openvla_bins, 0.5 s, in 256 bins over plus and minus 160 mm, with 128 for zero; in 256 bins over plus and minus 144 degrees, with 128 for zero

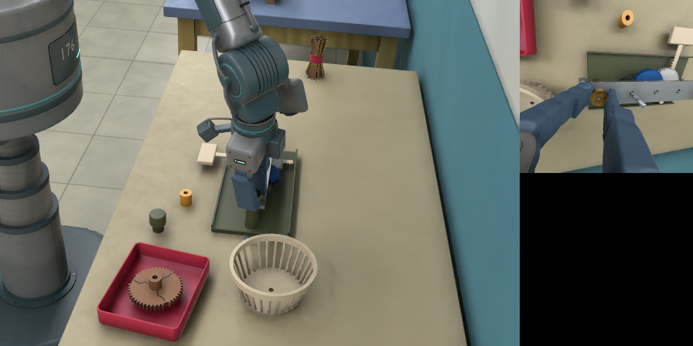R -7 27 1113, 1 68 74, 34 -70 63, 23. Camera 771, 5 -80 -60

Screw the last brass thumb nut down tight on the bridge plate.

134 133 122 125 172 161 0
